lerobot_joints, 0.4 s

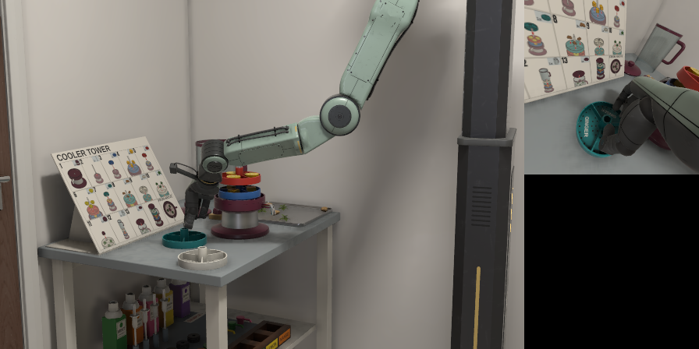R joints -14 18 59 -39 -61 96, 677 42 47, 23 11 -97, 45 -89 0, 21, tips 22 28 128, 23 84 130, 8 52 90, -13 48 80. Torso joints 832. Camera -238 1842 548, 35 -92 -17, -93 -36 -1
{"j1.pos": -14.0, "j2.pos": 18.2, "j3.pos": 59.5, "j4.pos": -38.5, "j5.pos": -60.8, "j6.pos": 96.5, "grip.pos": 18, "thumb_x.pos": 22.4, "thumb_y.pos": 28.3, "thumb_z.pos": 128.2, "index_x.pos": 22.5, "index_y.pos": 84.2, "index_z.pos": 130.0, "middle_x.pos": 8.1, "middle_y.pos": 52.3, "middle_z.pos": 89.5, "ring_x.pos": -13.5, "ring_y.pos": 48.4, "ring_z.pos": 79.9, "t1.pos": 832.5}

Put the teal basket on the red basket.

{"j1.pos": -14.1, "j2.pos": 21.3, "j3.pos": 49.9, "j4.pos": -41.2, "j5.pos": -55.8, "j6.pos": 101.5, "grip.pos": 18, "thumb_x.pos": 23.1, "thumb_y.pos": 28.0, "thumb_z.pos": 128.6, "index_x.pos": 22.3, "index_y.pos": 84.7, "index_z.pos": 130.2, "middle_x.pos": 8.1, "middle_y.pos": 52.3, "middle_z.pos": 89.6, "ring_x.pos": -13.5, "ring_y.pos": 48.4, "ring_z.pos": 79.2, "t1.pos": 832.5}
